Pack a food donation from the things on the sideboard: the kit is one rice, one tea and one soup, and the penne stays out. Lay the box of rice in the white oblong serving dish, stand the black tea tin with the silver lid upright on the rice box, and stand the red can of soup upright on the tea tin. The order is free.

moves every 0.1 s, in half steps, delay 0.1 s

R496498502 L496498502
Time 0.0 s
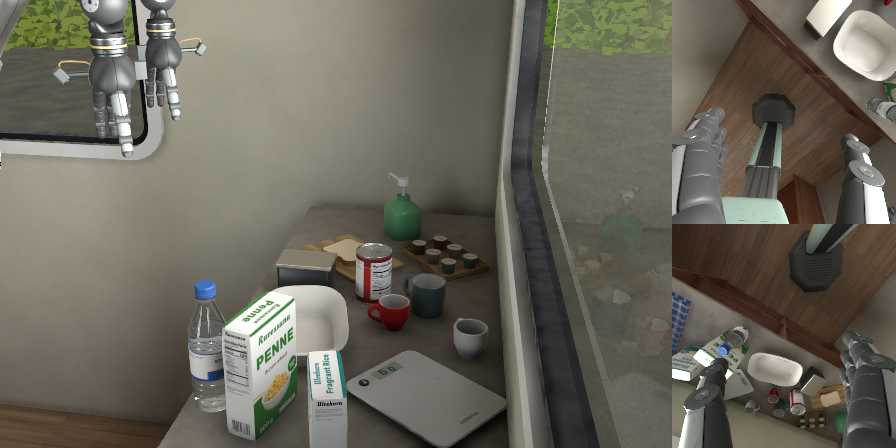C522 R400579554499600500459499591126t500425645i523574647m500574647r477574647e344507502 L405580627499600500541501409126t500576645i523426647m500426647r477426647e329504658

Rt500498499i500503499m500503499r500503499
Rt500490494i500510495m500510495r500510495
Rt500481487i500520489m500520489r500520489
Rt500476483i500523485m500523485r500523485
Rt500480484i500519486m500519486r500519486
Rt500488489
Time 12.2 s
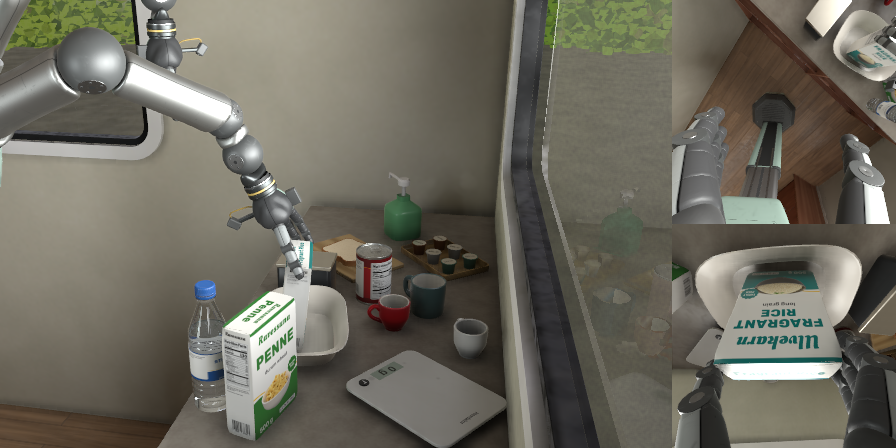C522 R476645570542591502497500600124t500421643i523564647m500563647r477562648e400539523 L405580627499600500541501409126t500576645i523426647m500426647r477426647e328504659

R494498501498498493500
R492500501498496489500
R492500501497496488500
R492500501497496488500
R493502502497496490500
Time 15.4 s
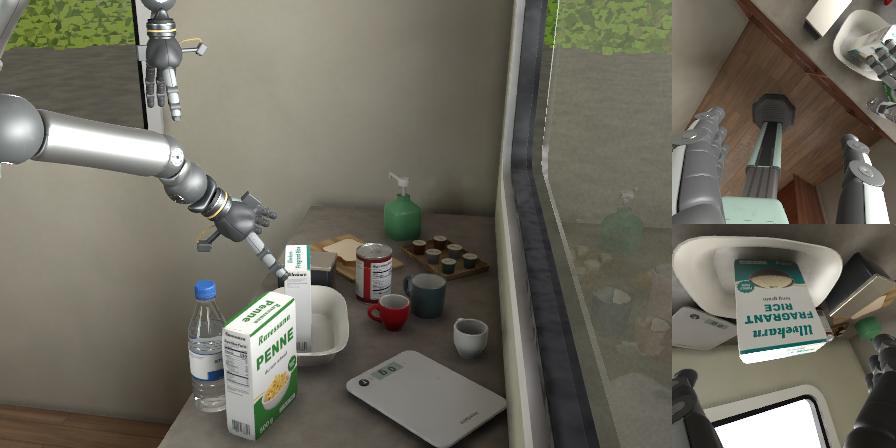C522 R465641565568565534472481594126t500400627i523596632m500596632r477597632e374569480 L406580627499600500541501409126t500576645i523426647m500426647r477426647e329504659

R471542498512498471500t500501501
R468538499501510476500e447608487
R469532502490522480500t500500501e478570503
R473522510485526484500e490578517
R476518512484528488500e486604529
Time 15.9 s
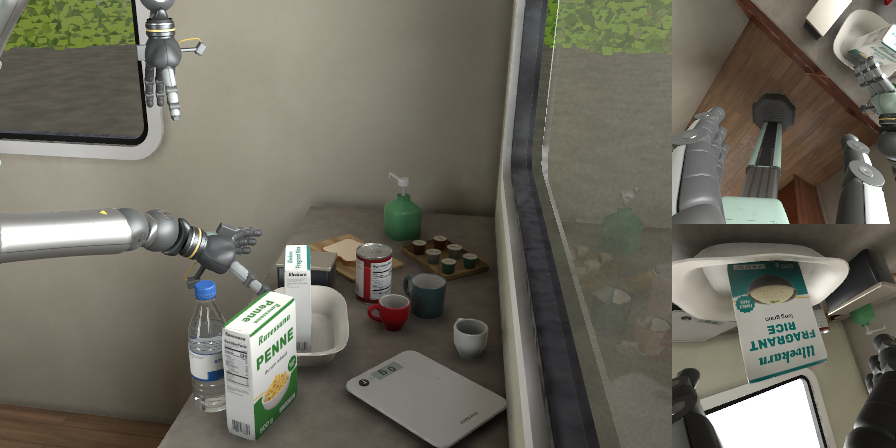C522 R459650565582549529475486596126t500401628i523596632m500596632r477597632e362599477 L405580627499600500541501409126t500576645i523426647m500426647r477426647e329504659

R479514512486526492500e490604537
R481510508488522493500e497586540
R484506508489518494500e509572544
R488504506489516494500e518558546
R490504503492510497500
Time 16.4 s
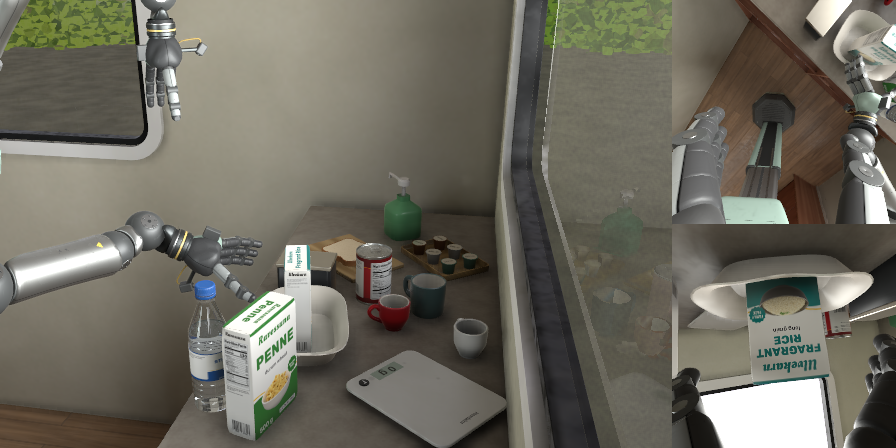C522 R454654567588547506494498600126t500401629i523596632m500596632r477597632e362621488 L405580627499600500541501409126t500576645i523426647m500426647r477426647e329504658

hold
hold
hold
R511508506502504501500t500501501i500499501m500499501r500499501
R526518512500506503500t500505504i500495503m500495503r500495503
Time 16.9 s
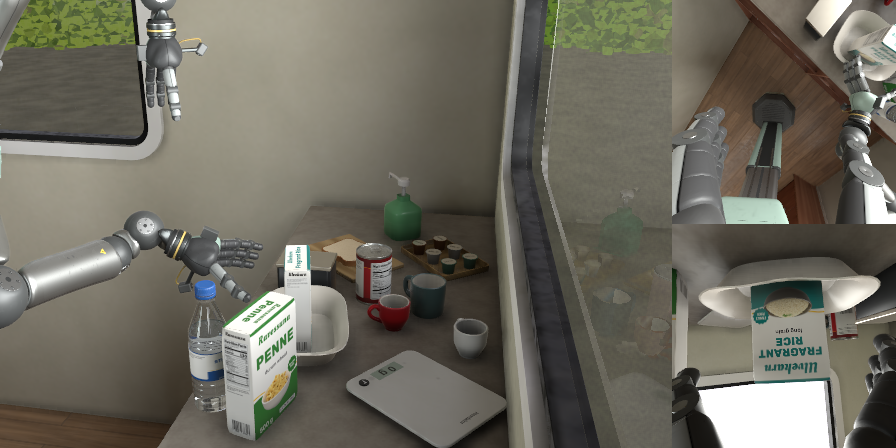C522 R454655567589546502497500600126t500401629i523596632m500596632r477597632e364624491 L405580627499600500541501409126t500576645i523426647m500426647r477426647e329504658

R539524512500506503500
R544524508t500505505i500495503m500495503r500495503
R543522503t500501501i500500499m500500499r500501500
R536520499t500508505i500496502m500496502r500496502
R528516499t500503502i500499501m500499501r500498501
